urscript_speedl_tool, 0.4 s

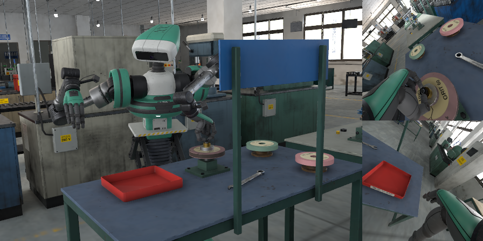R -413 243 1432, 1 100 0, 32 0 -95, 96, tips 15 -12 123, 21 106 124, 4 106 125, -13 107 122, -28 104 102. L 92 349 1474, 1 100 1, -76 1 -65, 7, tips 19 -31 106, 18 -62 109, 7 -45 63, -10 -43 56, -22 -41 51. Base. Camera 475, -1 17 99, 100 4 0

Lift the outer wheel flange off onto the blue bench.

speedl(in_tool([0.000, 0.000, 0.000, 0.00, 0.00, 0.00]), a=5) # right
rq_move(0) # right
set_thumb([0.000, 0.000, 0.000]) # right
set_index([0.000, 0.000, 0.000]) # right
set_middle([0.000, 0.000, 0.000]) # right
set_ring([0.000, 0.000, 0.000]) # right
set_little([0.000, 0.000, 0.000]) # right
speedl(in_tool([0.001, -0.006, 0.000, -0.01, -0.01, 1.86]), a=5) # left
rq_move(211) # left
set_thumb([-0.002, 0.018, 0.002]) # left
set_index([-0.003, -0.019, -0.002]) # left
set_middle([0.000, 0.003, 0.013]) # left
set_ring([0.001, 0.004, 0.007]) # left
set_little([0.001, 0.005, 0.005]) # left
set_base([0.000, 0.000, 0.000])
